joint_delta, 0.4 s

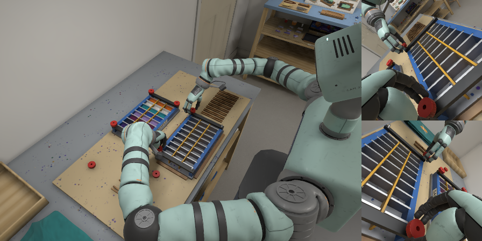R joints 62 56 -47 101 108 -74 0, 510 -125 78, 0 1 -100, 33 95 1, 31, tips 13 17 105, 20 61 105, 6 61 105. L joints 80 62 -74 96 129 -61 -28, 508 132 76, 0 1 -100, -9 100 1, 32, tips 13 -17 105, 20 -61 105, 5 -62 105. Torso joints 223. Base. Camera 195 530 784, 34 -59 -73, -84 -54 5

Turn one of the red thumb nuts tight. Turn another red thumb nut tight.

R509489491500482501519501t500500500i500501500m500500500 L506483499487497498507499t500500500i500500500m500500500 B500500500
